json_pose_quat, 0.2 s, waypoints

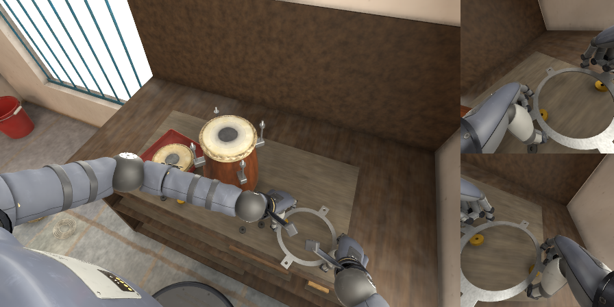R 426 -350 52, 7 19 -98, 96 -29 1, 48, tips 13 4 123, 15 90 124, 6 43 74, -10 40 66, -22 39 59. L 471 -204 52, -5 -20 -98, -96 28 -1, 48, tips 11 -4 123, 14 -90 124, 6 -44 74, -10 -40 66, -22 -39 59. Base. Camera 143 -209 789, 53 29 -80, 43 -90 -4
{"right": {"position": [0.426, -0.350, 0.052], "rotation": [0.056, -0.799, -0.592, -0.086], "gripper": 0.048, "thumb": [0.013, 0.004, 0.123], "index": [0.015, 0.090, 0.124], "middle": [0.006, 0.043, 0.074], "ring": [-0.010, 0.040, 0.066], "little": [-0.022, 0.039, 0.059]}, "left": {"position": [0.471, -0.204, 0.052], "rotation": [0.078, 0.594, -0.798, 0.066], "gripper": 0.048, "thumb": [0.011, -0.004, 0.123], "index": [0.014, -0.090, 0.124], "middle": [0.006, -0.044, 0.074], "ring": [-0.010, -0.040, 0.066], "little": [-0.022, -0.039, 0.059]}, "base": [0.000, 0.000, 0.000]}

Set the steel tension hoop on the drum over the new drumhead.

{"right": {"position": [0.426, -0.347, 0.057], "rotation": [0.058, -0.799, -0.592, -0.087], "gripper": 0.046, "thumb": [0.015, 0.005, 0.123], "index": [0.017, 0.088, 0.125], "middle": [0.006, 0.043, 0.073], "little": [-0.021, 0.039, 0.058]}, "left": {"position": [0.470, -0.206, 0.057], "rotation": [0.080, 0.589, -0.801, 0.067], "gripper": 0.047, "thumb": [0.015, -0.006, 0.123], "index": [0.015, -0.089, 0.124], "little": [-0.021, -0.039, 0.060]}, "base": [0.001, 0.000, 0.000]}
